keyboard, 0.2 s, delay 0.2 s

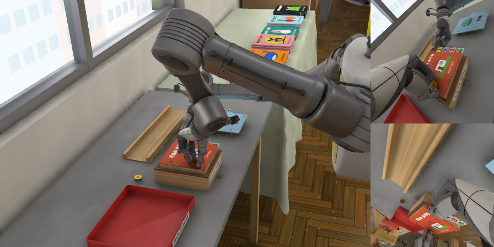R -52 747 1299, -33 4 -94, 2 100 4, 0, tips 18 46 133, 18 58 135, 7 49 68, -11 47 60. L -9 729 1122, -1 100 0, 55 0 -83, 20, tips 15 -31 135, 26 -68 136, 7 -68 136, -11 -43 71. Base. Camera 816, -3 47 88, 100 5 0

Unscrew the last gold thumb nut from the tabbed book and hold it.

R> thumb 0 0 1 L> q7 x19 thumb 0 -2 -1 index 0 1 -1 middle 0 1 0 ring 0 0 -2
